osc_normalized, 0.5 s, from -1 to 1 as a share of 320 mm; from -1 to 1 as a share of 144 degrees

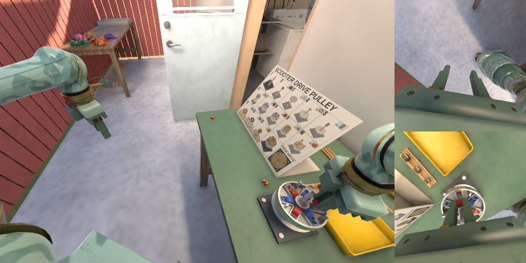R 387 -215 140, 2 1 -100, -100 -6 -2, 14. L 368 450 182, 1 1 -100, -34 -94 -1, 48. Base. Camera 148 29 523, 67 25 -70, 35 -94 0

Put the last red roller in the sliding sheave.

[0.000, 0.001, -0.050, 0.000, 0.000, 0.000, 1.00, 0.000, 0.000, 0.000, 0.000, 0.000, 0.000, 0.13, 0.000, 0.000, 0.000]
